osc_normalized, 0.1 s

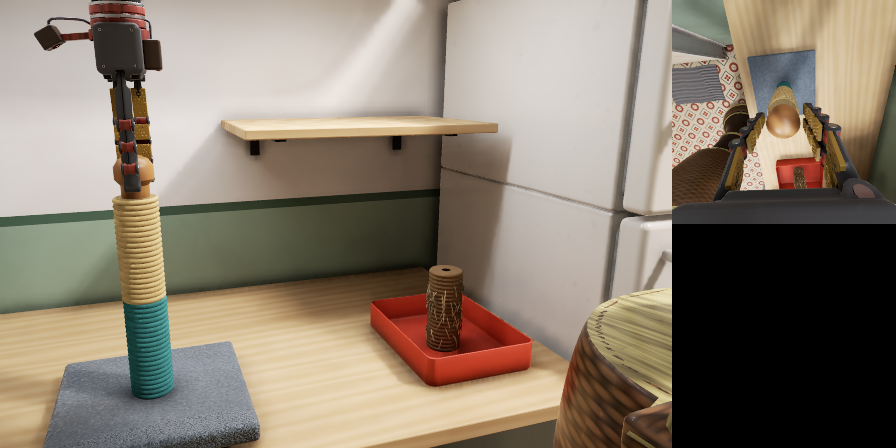R 549 488 340, -1 -1 -100, 99 -12 -1, 62. Camera -212 513 445, 90 -36 -24, -38 -93 0

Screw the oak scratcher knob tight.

[-0.003, 0.001, 0.019, 0.005, -0.002, 0.001, 0.04]
